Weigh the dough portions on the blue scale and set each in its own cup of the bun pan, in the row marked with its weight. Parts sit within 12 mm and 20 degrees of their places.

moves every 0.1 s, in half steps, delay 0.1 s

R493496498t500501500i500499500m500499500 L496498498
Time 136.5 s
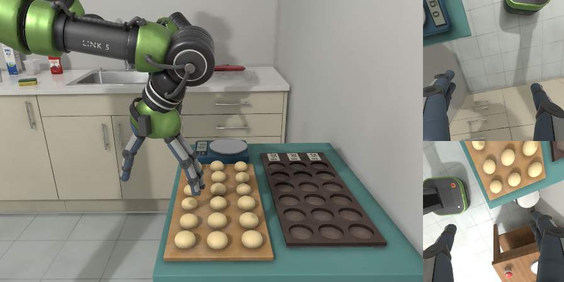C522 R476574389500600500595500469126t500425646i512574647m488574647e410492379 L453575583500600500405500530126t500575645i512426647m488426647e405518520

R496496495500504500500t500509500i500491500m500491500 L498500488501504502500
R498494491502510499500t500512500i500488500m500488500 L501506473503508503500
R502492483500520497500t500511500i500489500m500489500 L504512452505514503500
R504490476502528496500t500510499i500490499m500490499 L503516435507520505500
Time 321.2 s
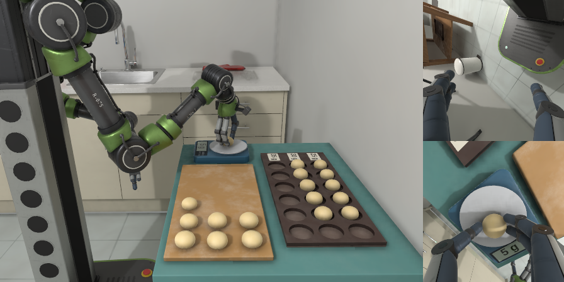C522 R513609526500600500448500414035t500474645i512525647m488528647e441596471 L423660541520576438476565572126t500575645i512426647m488426647e336573564

R560472453
R583482434i500494499m500494499
R593490425500498500500t500507499m500494499
R600498420t500507498m500494499
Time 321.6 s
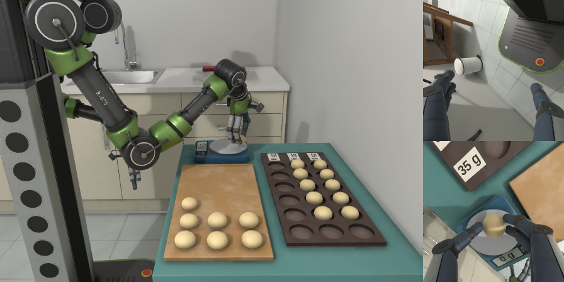C522 R524605517500600500449500414034t500474645i512524646m488526646e447594471 L423660542520576438476565572126t500575645i512426647m488426647e336573564

R600500420m500494499
R595512423t500507498i500494499
R586528431t500507498i500494498m500493498
R563548448t500508498i500493498m500492498
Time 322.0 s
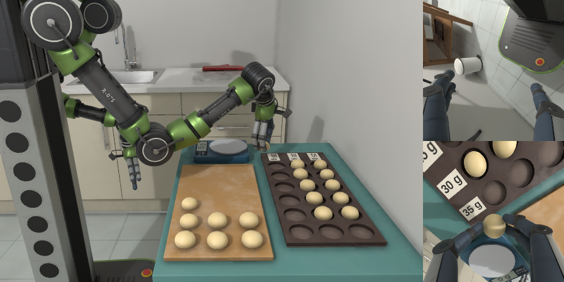C522 R543607503500600500449500414032t500475645i512523647m488526647e458589467 L423660541520576438476565572126t500575645i512426647m488426647e336573564

R540558467m500493498
R517552483
R505534493
R499516498
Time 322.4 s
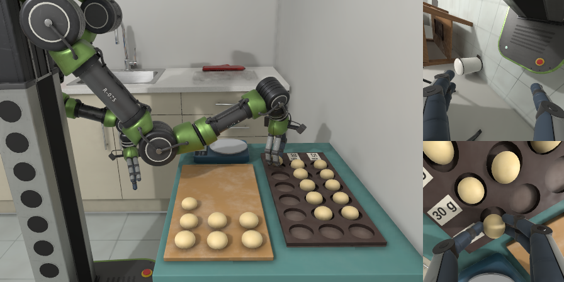C522 R550617497500600500449500414031t500475645i512523646m488525646e461588464 L423660541520576438476565572126t500575645i512426647m488426647e336573564

R497506500
hold
hold
hold
hold
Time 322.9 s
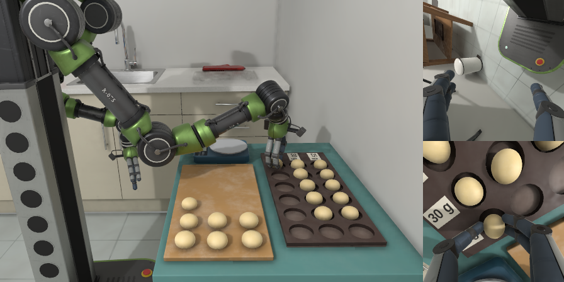C522 R550618497500600500449500414030t500476645i512522646m488524646e461588464 L423660541520576438476565572126t500575645i512426647m488426647e336573564

hold
hold
R497498500
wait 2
R497496500t500504499i500497500m500497500
Rt500499500i500500501m500500501
R497494500t500498500i500502500m500502500
R497490500t500497500i500503499m500503499
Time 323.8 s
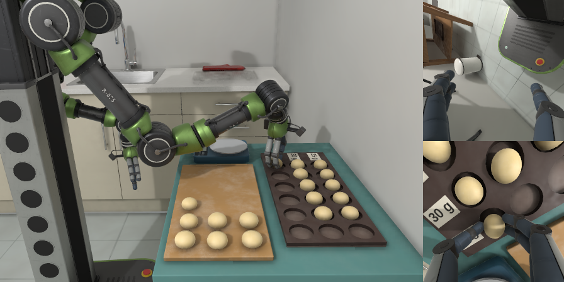C522 R550618497500600500449500414033t500475645i512523647m488525647e461588464 L423660541520576438476565572126t500575645i512426647m488426647e336573564

R496478498t500496500i500504499m500504499
R493464495t500490500i500511500m500510500
R479446481500502500500t500490500i500511500
R461438465500504500500
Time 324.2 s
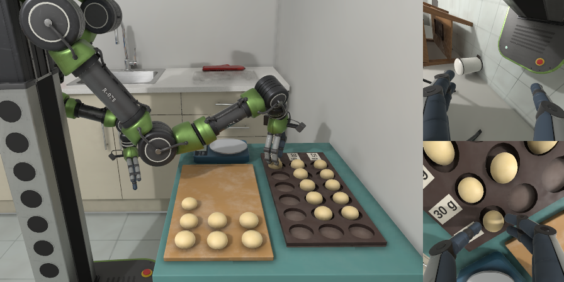C522 R549613497500600500449500414045t500468645i512530646m488531646e461588464 L423660541520576438476565572126t500575645i512426647m488426647e336573564

R438450447500506500500i500505500
R422468432500508500500
R412486422501510502500
R407494419501510502500
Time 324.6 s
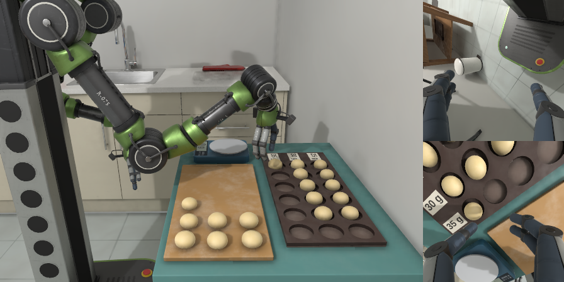C522 R536605485501600500445501417055t500463645i512536646m488536646e452593459 L423660541520576438476565572126t500575645i512426647m488426647e336573564

R405500418500510503500
R404500416498510501500
R404500416498512501500
R402500417498512501500
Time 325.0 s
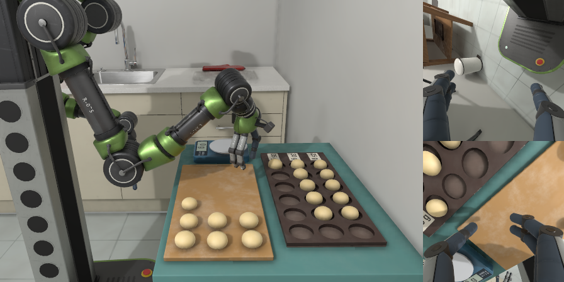C522 R521605472501600500440501420056t500463645i512536646m488536646e441597455 L423660541520576438476565572126t500575645i512426647m488426647e336573564

R404500419498510501500
R405500418498510501500
R405500418500510503500
R407502419500510503500
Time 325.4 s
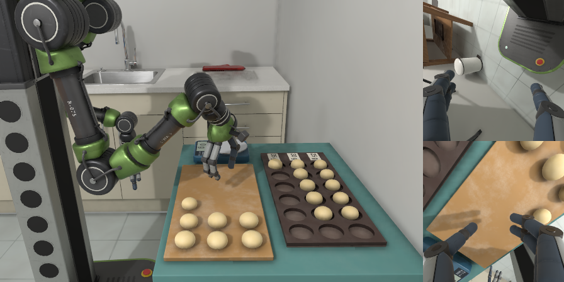C522 R502605455501600500434501425056t500463645i512536646m488536646e422602451 L423660541520576438476565572126t500575645i512426647m488426647e336573564

R412504422500510500500
R421506430500510500500
R440512446498508501500
R456516463
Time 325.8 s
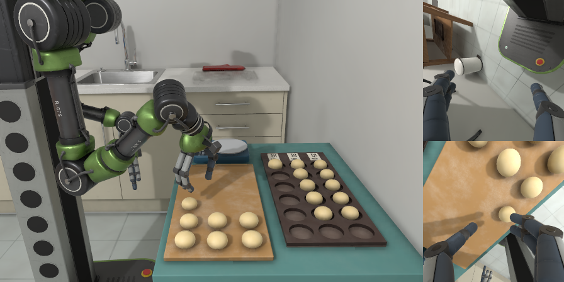C522 R488605443501600501430501429056t500463645i512536646m488536646e412602453 L423660541520576438476565572126t500575645i512426647m488426647e336573564

R475516479498502501500
R490512491
hold
hold
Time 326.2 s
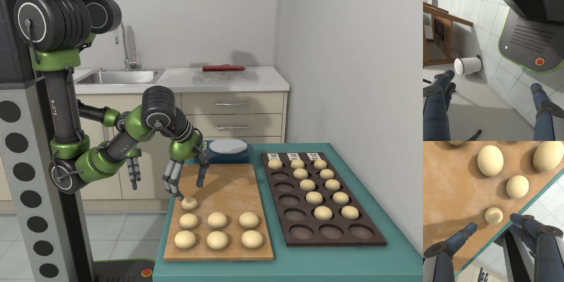C522 R484608439500600500429500430056t500463645i512536646m488536646e407602455 L423660541520576438476565572126t500575645i512426647m488426647e336573564

hold
hold
hold
R500500500
R500502500
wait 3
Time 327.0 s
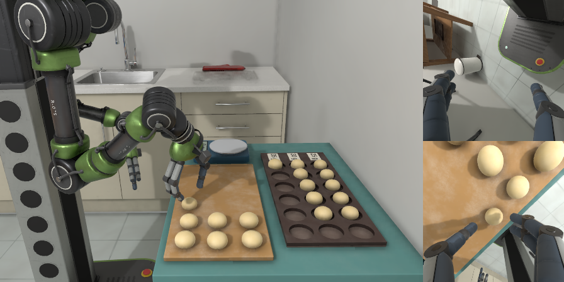C522 R484608439500600500429500430056t500463645i512536646m488536646e407602455 L423660541520576438476565572126t500575645i512426647m488426647e336573564

R500514500t500504500i500496500m500496500
R500530500t500505500i500495500
R500540500m500496500
R502538499t500505500i500495500m500496500
R500530500t500504500i500496500m500496500
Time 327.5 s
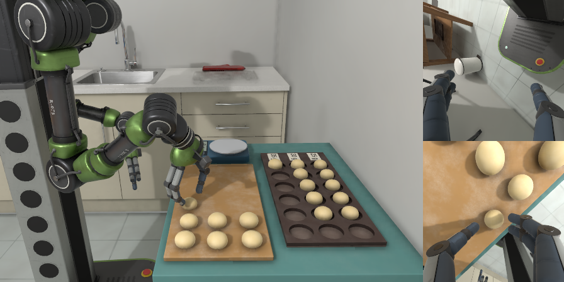C522 R484614439500600500429500430047t500468645i512532646m488532646e403602457 L423660541520576438476565572126t500575645i512426647m488426647e336573564

R500520500t500502500i500499500m500499500
R500510500t500505499i500496500m500496500
Rt500501500i500499500m500499500
Rt500504500i500497500m500497500
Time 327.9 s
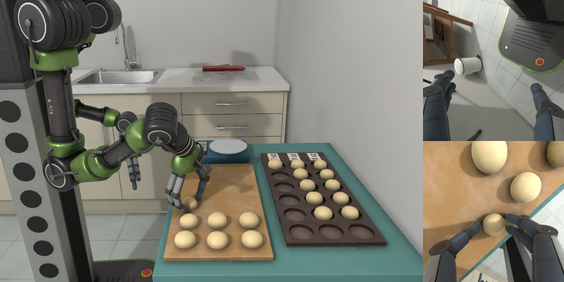C522 R484617439500600500429500430041t500471645i512529646m488529646e402602457 L423660541520576438476565572126t500575645i512426647m488426647e336573564

Rt500499500i500499500m500499500
Rt500499500
hold
Rt500504500i500497500m500497500
Ri500496500m500496500
hold
Rt500499500i500496500m500501500
Rt500502500i500499500m500499500
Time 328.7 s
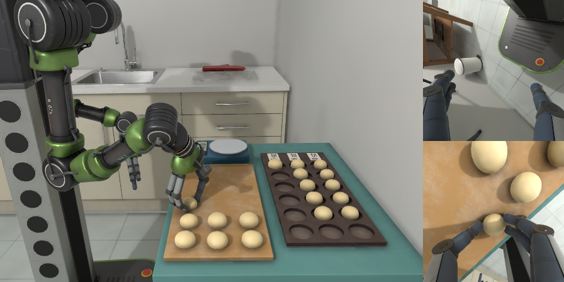C522 R484617439500600500429500430034t500474645i512525646m488526646e402602457 L423660541520576438476565572126t500575645i512426647m488426647e336573564

Rt500506498i500497499m500496499
R500498500t500508498i500496499m500494499
R501486502t500505498i500497499m500496499
R502472506t500505499i500496499m500495499
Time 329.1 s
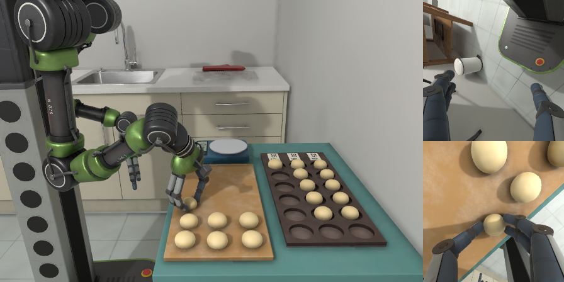C522 R484617439500600500429500430031t500476645i512524646m488525646e402602457 L423660541520576438476565572126t500575645i512426647m488426647e336573564

R507450520500498500500i500495499
R513434541500496500500
R523442572500494500500t500505499
R532460598500492500500i500495499m500495499
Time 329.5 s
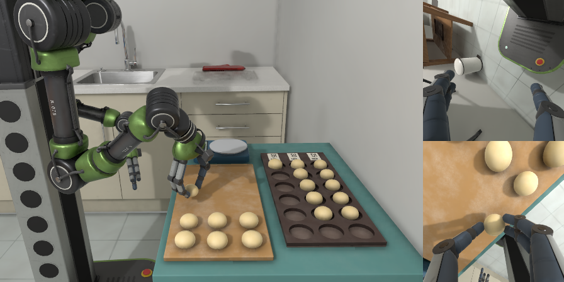C522 R486608444500600500430500429030t500476645i512524646m488524646e406602455 L423660541520576438476565572126t500575645i512426647m488426647e336573564

R537480613501492502500t500506499
R537492620501490502500i500494499m500494499
R539498621500490500500t500507498
R539500621502490499500
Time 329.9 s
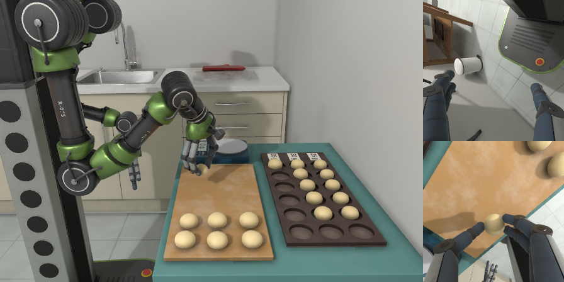C522 R493604467499600499435499424029t500477645i512523646m488523646e415602453 L423660541520576438476565572126t500575645i512426647m488426647e336573564

R540500620502490499500t500508498i500493498m500494498
R539500619502490499500m500493498
R539500619502490499500
R537500620503490500500
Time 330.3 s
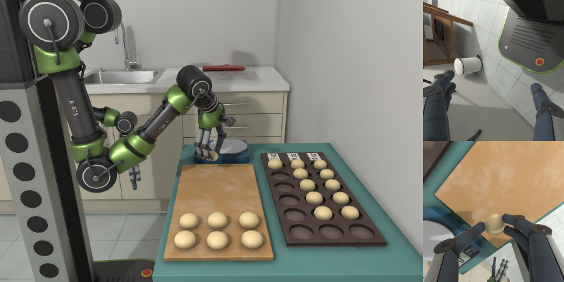C522 R500604489500600499440499420027t500478645i512522646m488523646e425601457 L423660541520576438476565572126t500575645i512426647m488426647e336573564

R539500621503490500500
R537500620502490499500
R538502617502490499500
R535506611502492499500
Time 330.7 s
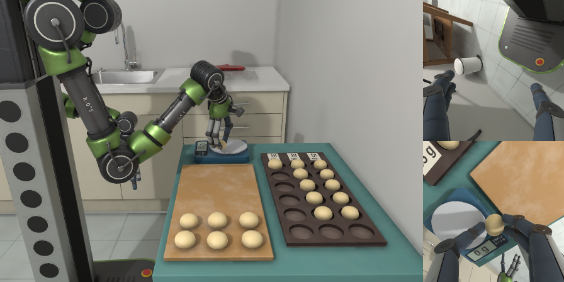C522 R507604511499600499445499416026t500479645i512522646m488523646e435598465 L423660541520576438476565572126t500575645i512426647m488426647e336573564

R530516592502492499500
R523526572502494499500
R515530543
R505526519
